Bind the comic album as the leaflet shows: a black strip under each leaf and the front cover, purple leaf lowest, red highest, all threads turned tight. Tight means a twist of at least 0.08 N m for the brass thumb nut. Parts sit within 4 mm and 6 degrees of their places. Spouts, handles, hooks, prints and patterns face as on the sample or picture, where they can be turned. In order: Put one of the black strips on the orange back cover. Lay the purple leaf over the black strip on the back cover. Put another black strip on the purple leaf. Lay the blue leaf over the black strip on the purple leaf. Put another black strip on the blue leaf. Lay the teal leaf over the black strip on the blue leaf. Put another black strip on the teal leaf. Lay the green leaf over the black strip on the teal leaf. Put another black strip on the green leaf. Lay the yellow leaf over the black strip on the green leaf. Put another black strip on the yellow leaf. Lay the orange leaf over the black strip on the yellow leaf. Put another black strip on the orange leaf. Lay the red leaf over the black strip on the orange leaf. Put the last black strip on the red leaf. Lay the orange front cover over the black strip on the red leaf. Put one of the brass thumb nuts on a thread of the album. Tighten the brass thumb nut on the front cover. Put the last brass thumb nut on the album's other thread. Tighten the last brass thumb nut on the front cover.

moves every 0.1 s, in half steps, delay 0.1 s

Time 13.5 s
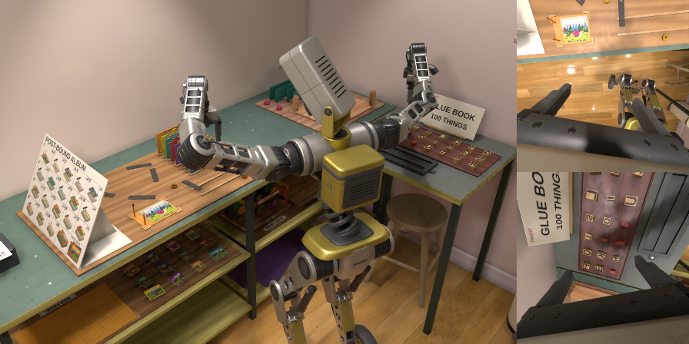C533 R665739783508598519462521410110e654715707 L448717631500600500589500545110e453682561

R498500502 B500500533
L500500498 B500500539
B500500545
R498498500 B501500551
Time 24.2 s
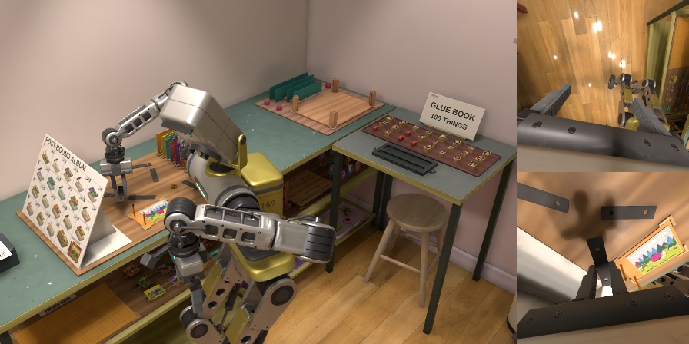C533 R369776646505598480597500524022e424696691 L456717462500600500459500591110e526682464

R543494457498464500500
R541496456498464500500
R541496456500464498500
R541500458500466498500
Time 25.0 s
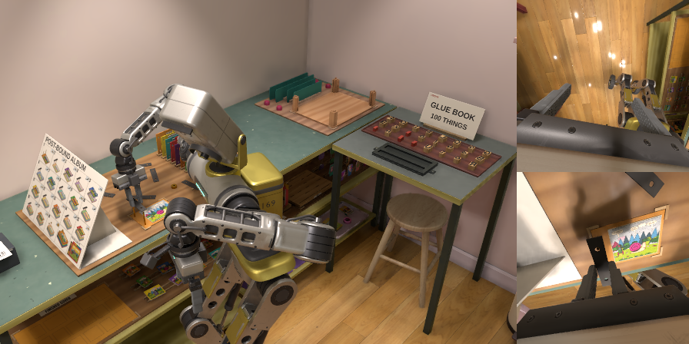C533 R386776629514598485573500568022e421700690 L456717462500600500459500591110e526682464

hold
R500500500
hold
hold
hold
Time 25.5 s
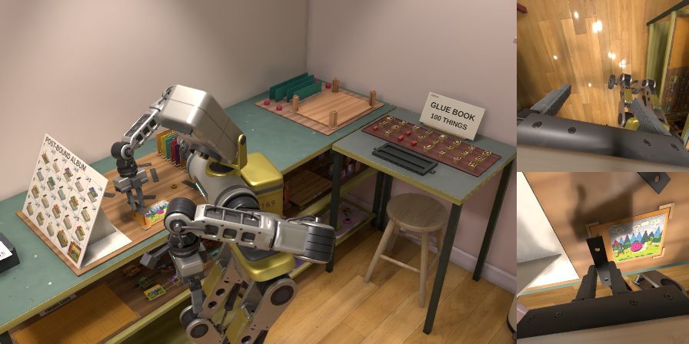C533 R387778628514598485572500570022e420700690 L456717462500600500459500591110e526682464

R500508500500500498500
R500516500
R500526500
R498532500
R500542500
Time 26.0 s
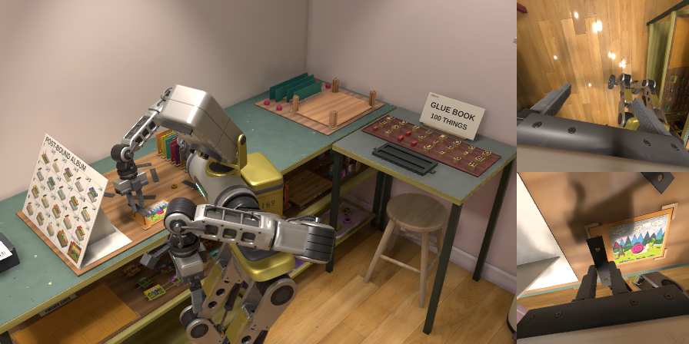C533 R387781628515598485572500570022e419702690 L456717462500600500459500591110e526682464

R500548502
R500542500
R500532500
R500518500
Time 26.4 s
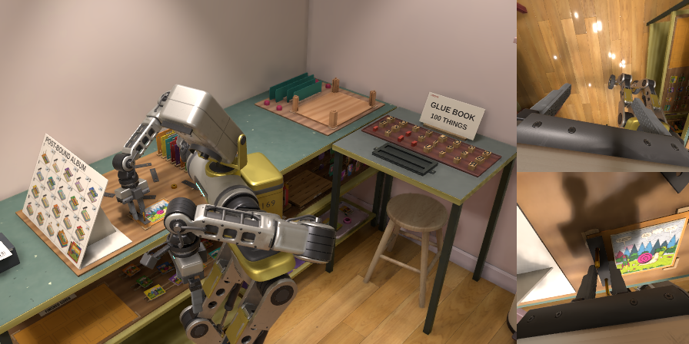C533 R387790628515598485572499570022e416706690 L456717462500600500459500591110e526682464

hold
hold
hold
R500498500500500500510
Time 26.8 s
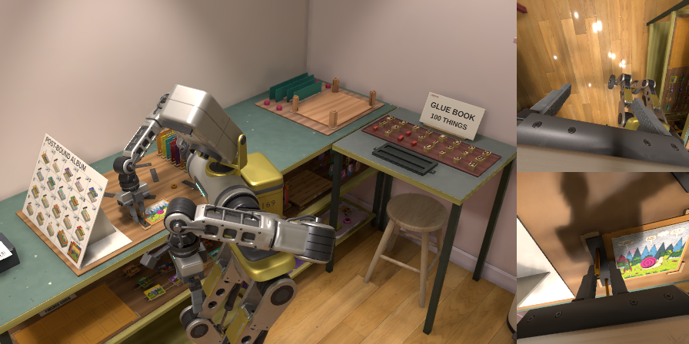C533 R387793628515598485572500570022e415707690 L456717462500600500459500591110e526682464

R500498500500500500508
R500500500
hold
hold
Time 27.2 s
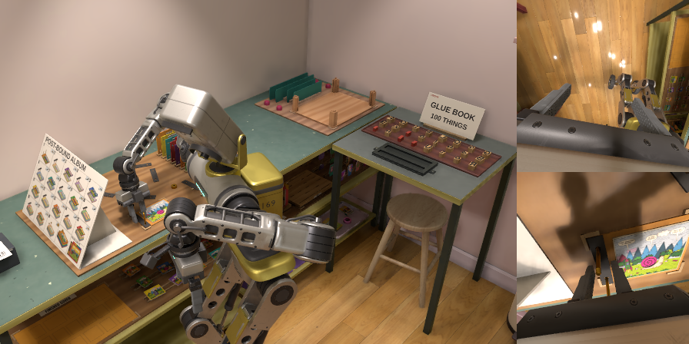C533 R387792628515598485572500570030e415707690 L456717462500600500459500591110e526682464

hold
R500492500500500500504
R500480500
R500462500
R500448500
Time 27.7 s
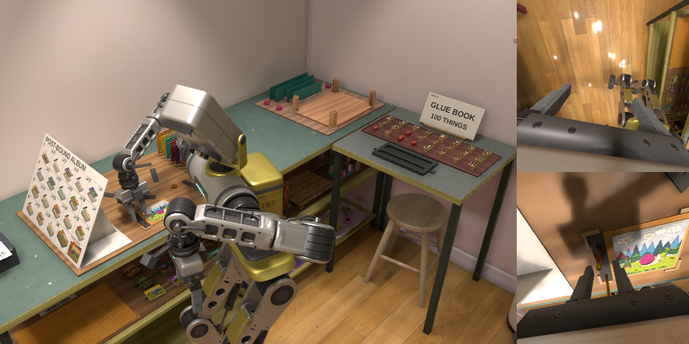C533 R387789628515598485572499570034e416706690 L456717462500600500459500591110e526682464

R500442500
R500444500
R500458500
R500474500
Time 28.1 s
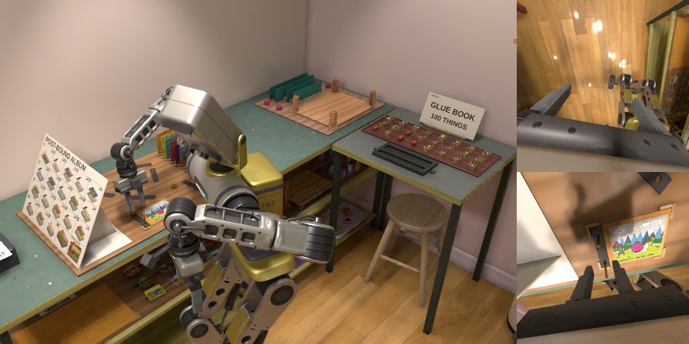C533 R387777628515598485572500570034e420701690 L456717462500600500459500591110e526682464

R500488500
hold
hold
R500500500
B499500494
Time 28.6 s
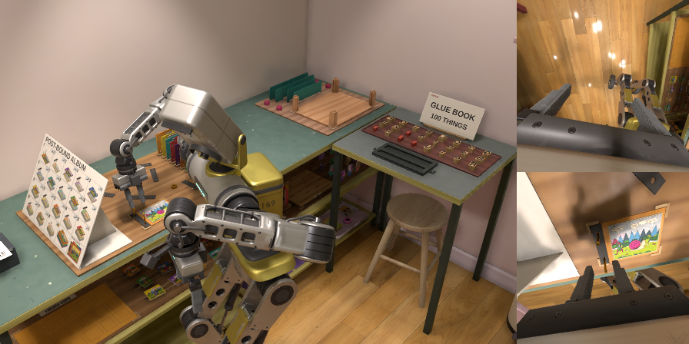C533 R387775628515598485572500570034e421699690 L456717462500600500459500591110e526682464

B499500482
B500500469
B501500458
L498500500 B500500448
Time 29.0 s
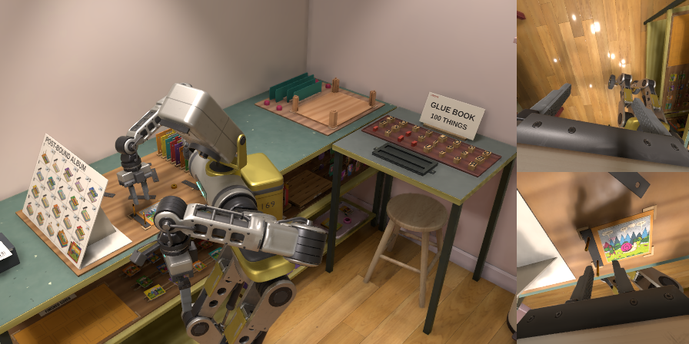C533 R391775634514598484576500565034e427699693 L449717464500600500465500594110e520682462

R502500502 L498500502 B500500439
B500500432
B500500427
B500500424
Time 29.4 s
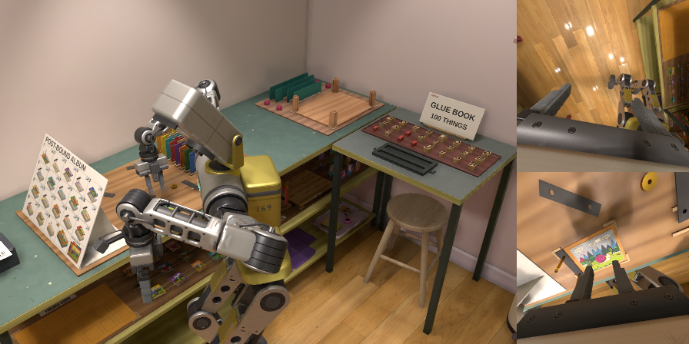C533 R403775650511598481587500549034e448699701 L428717472500600500483500599110e499682457

L500500500 B500500423
B500500424
B500500427
B500500433
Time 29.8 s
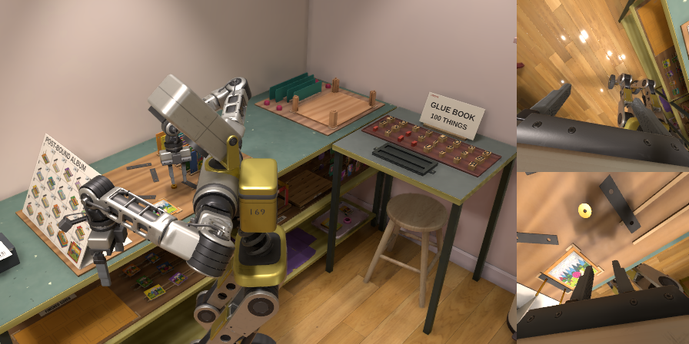C533 R422775665506598479596500528034e478699704 L405717486500600500506500600110e471682455

B500500441
B500500450
B500500460
L500500498 B500500472
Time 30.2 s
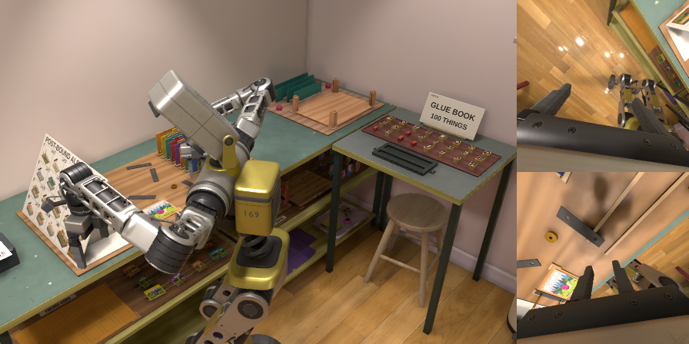C533 R438775674503598479599500511034e501699702 L391717500500600500523500597110e449682459

R498500500 B500500485
L502500498
hold
hold
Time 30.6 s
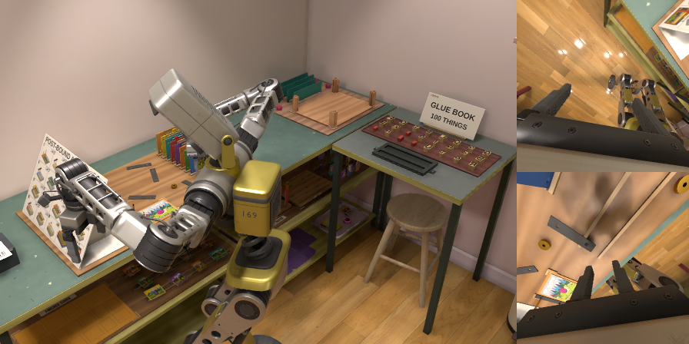C533 R442775675502598479600500507034e508699701 L388717503500600500527500596110e443682460

hold
hold
R499496510504498502500
R499492524509494505500
R497486544517490508500
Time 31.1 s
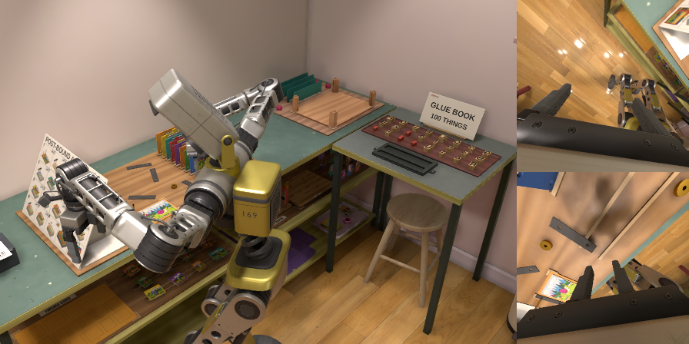C533 R441775677501598481600501509034e508699701 L389717503500600500527500596110e443682460

R495480558523486509500
R494476568527484511500
R494476572529482513500
R494476572531482514500
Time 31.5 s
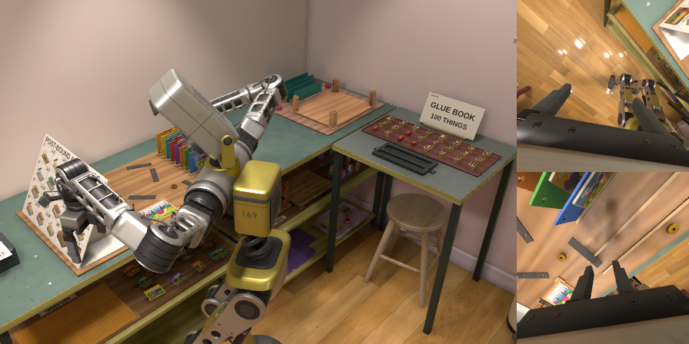C533 R440770689495600498598506520034e511694698 L389717503500600500527500596110e443682460

R494474572531484514500
R494474574529484513500
R494474574529482513500
R492476572531482514500
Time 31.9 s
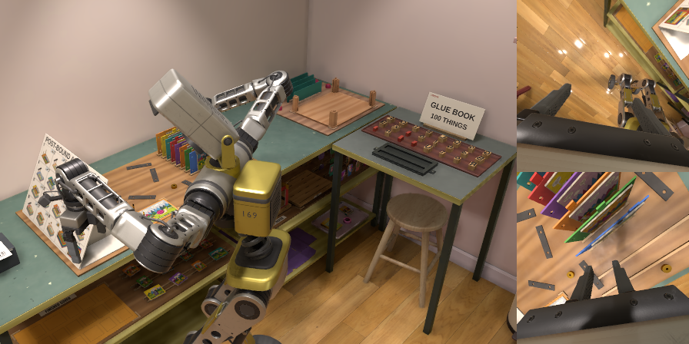C533 R439765705483597518594510534034e516689694 L389717503500600500527500596110e443682460

R492478570531482514500
R492482572529484513500
R494486572529484513500
R492490572529482511500
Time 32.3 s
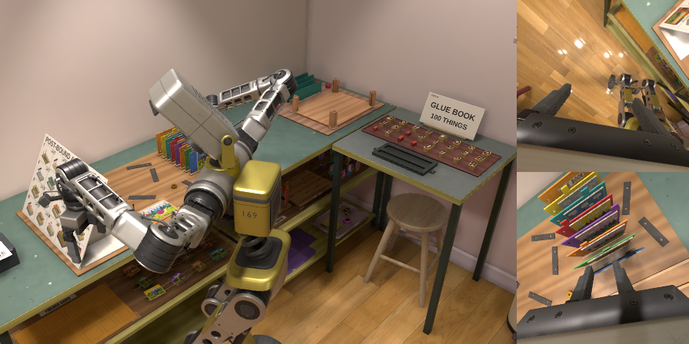C533 R437760721470589536587510548034e520686690 L389717503500600500527500596110e443682460

R492492572531482512500
R492496570531484514500
R492500570528484515500
R492504568527484513500
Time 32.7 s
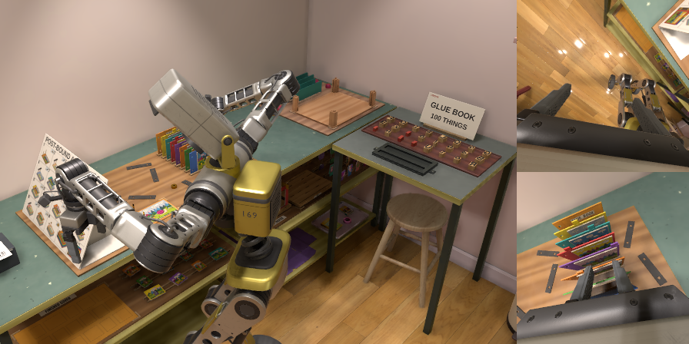C533 R435759736457576549579506561034e521687689 L389717503500600500527500596110e443682460

R493506562527484511500
R495506546521488508500
R499504530513494506500
R498502514506498503500
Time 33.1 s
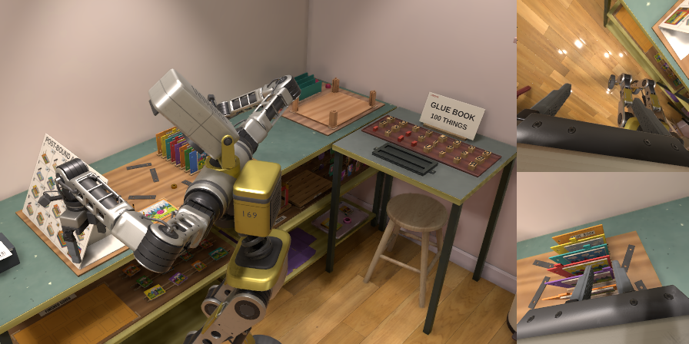C533 R434761748446563556572500569034e522692691 L389717503500600500527500596110e443682460

hold
hold
hold
R500512500
R500524500
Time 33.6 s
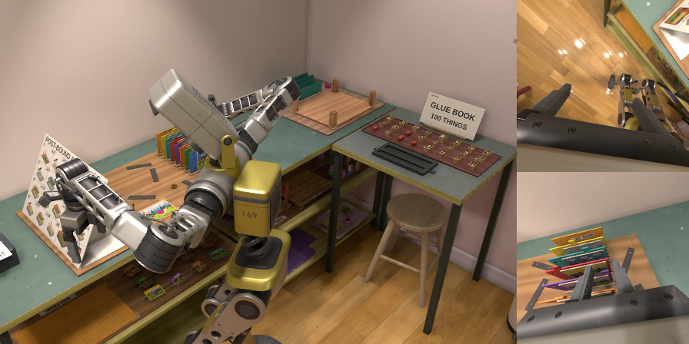C533 R434761749445562557572500570034e523694692 L389717503500600500527500596110e443682460

R500530502500500502500
R500528502
R500518500
hold
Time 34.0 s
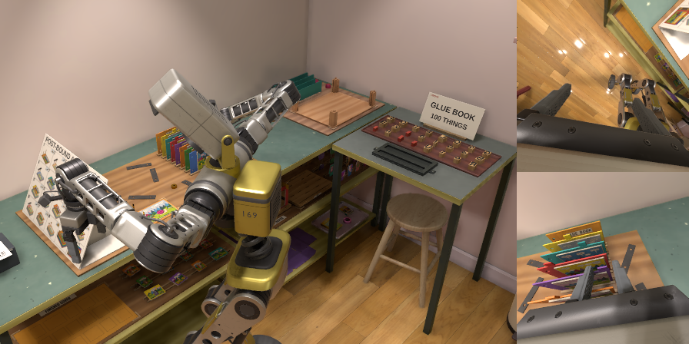C533 R434767749445561556572501570034e522698693 L389717503500600500527500596110e443682460

hold
hold
R502500500500498500480
hold
R500500500
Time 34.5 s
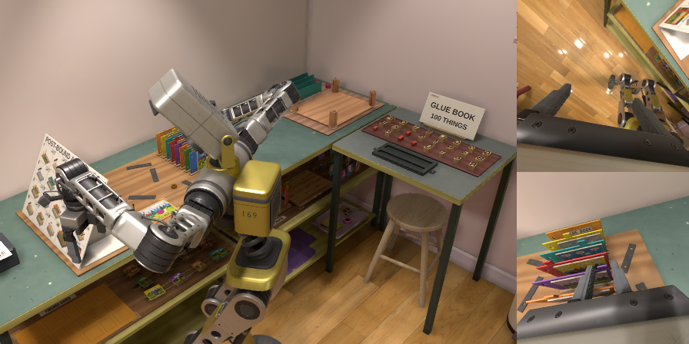C533 R434767749444561556571501570017e522698693 L389717503500600500527500596110e443682460

hold
hold
R500500500500500500497
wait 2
R498484498
R494468495
R480460480
